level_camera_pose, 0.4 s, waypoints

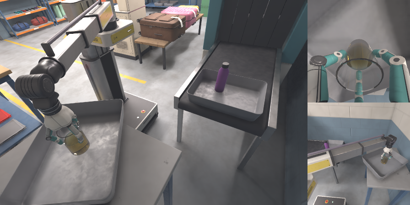R -363 492 366, 0 100 0, 85 0 52, 72, tips 0 -43 146, 39 23 147, -37 22 146. Camera 784, -5 68 74, 100 8 0
R409623341500600500585500552072t500500500i500500500m500500500

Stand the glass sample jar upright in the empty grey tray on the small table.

R409628342500600500585500552057t500520495i465484488m534486488
